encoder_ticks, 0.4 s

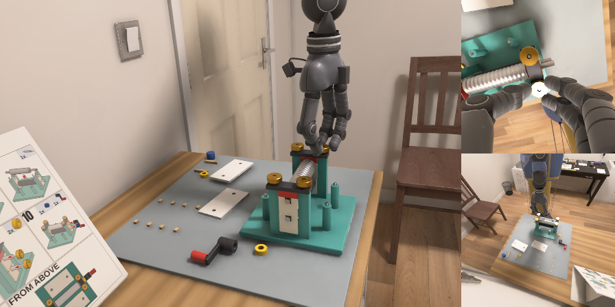R joints 117 27 -123 120 -62 11 -49, 642 -92 147, 0 0 -100, -67 -74 0, 15, tips 0 -21 176, 15 18 178, -15 16 177. Torso joints 718. Camera 778 612 429, 7 -92 -38, -100 -4 -8
3380,2354,653,3418,1347,2174,1493,15,0,-21,176,15,18,178,-15,16,177,718

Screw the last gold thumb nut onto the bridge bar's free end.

3357,2367,686,3416,1312,2168,2006,0,0,-9,172,15,11,175,-15,10,175,716
